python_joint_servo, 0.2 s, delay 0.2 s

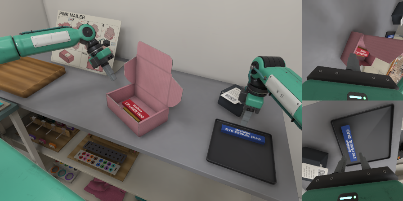R joints 93 32 -92 66 -87 91 -62, 742 -262 943, -1 0 -100, -100 -9 1, 41. L joints 88 54 -86 81 121 -74 22, 669 291 963, 3 -59 -81, -3 -81 59, 0. Torso joints 571. Base. Camera 99 -220 1423, 69 38 -61, 51 -86 4
right.servo_j([1.629, 0.566, -1.613, 1.144, -1.520, 1.586, -1.086])
right.gripper.move(0.041)
left.servo_j([1.532, 0.949, -1.500, 1.421, 2.103, -1.298, 0.385])
left.gripper.move(0.000)
torso.move(0.571)
base.move(0.000, 0.000, 0.000)

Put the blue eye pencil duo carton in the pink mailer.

right.servo_j([1.591, 0.606, -1.622, 1.093, -1.545, 1.547, -1.212])
left.servo_j([1.531, 0.949, -1.500, 1.421, 2.104, -1.298, 0.384])
